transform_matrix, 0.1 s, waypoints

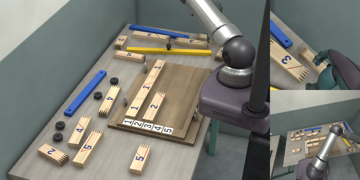R 374 -584 59, 0 0 -100, 30 -96 0, 60, tips 15 9 124, 24 84 126, 6 85 125, -10 40 66, -21 39 60. Base. Camera -267 1314 1148, 40 -70 -59, -87 -49 -2
matrix: 0.955 0.296 0.002 0.374 0.296 -0.955 0.004 -0.584 0.003 -0.004 -1.000 0.059; gripper: 0.060; thumb: 0.015 0.009 0.124; index: 0.024 0.084 0.126; middle: 0.006 0.085 0.125; ring: -0.010 0.040 0.066; little: -0.021 0.039 0.060
base: 0.000 0.000 0.000

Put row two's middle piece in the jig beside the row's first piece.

matrix: 0.972 0.235 0.003 0.375 0.235 -0.972 0.003 -0.640 0.004 -0.002 -1.000 0.052; ring: -0.010 0.040 0.065; little: -0.022 0.040 0.059
